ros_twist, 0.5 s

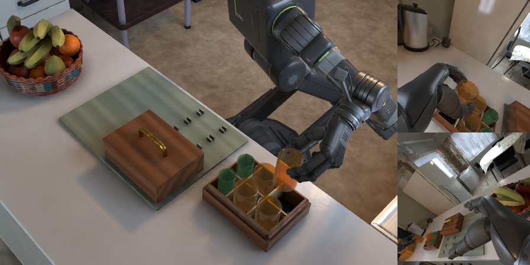R 454 -131 303, -14 97 -19, 99 14 -2, 96, tips 15 -12 123, 21 106 124, 4 106 125, -13 107 122, -28 104 102. L 363 629 191, 73 -33 -60, -41 -91 0, 49, tips 15 -15 124, 23 -78 125, 6 -79 125, -11 -42 56, -22 -42 51. Base. Camera 868 1167 1039, -31 -60 -73, -90 44 2

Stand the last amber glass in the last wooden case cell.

right_twist: {linear: {x: 0.000, y: 0.000, z: 0.000}, angular: {x: 0.00, y: 0.00, z: 0.00}}
right_gripper: {position: 0.096}
right_thumb: {thumb_x: 0.000, thumb_y: 0.000, thumb_z: 0.000}
right_index: {index_x: 0.000, index_y: 0.000, index_z: 0.000}
right_middle: {middle_x: 0.000, middle_y: 0.000, middle_z: 0.000}
right_ring: {ring_x: 0.000, ring_y: 0.000, ring_z: 0.000}
right_little: {little_x: 0.000, little_y: 0.000, little_z: 0.000}
left_twist: {linear: {x: -0.010, y: 0.014, z: -0.014}, angular: {x: 0.00, y: 0.00, z: 0.01}}
left_gripper: {position: 0.034}
left_thumb: {thumb_x: 0.000, thumb_y: 0.000, thumb_z: 0.000}
left_index: {index_x: 0.000, index_y: 0.000, index_z: 0.000}
left_middle: {middle_x: 0.000, middle_y: 0.000, middle_z: 0.000}
left_ring: {ring_x: 0.000, ring_y: 0.000, ring_z: 0.000}
left_little: {little_x: 0.000, little_y: 0.000, little_z: 0.000}
cmd_vel: {linear: {x: 0.000, y: 0.000}, angular: {z: 0.000}}
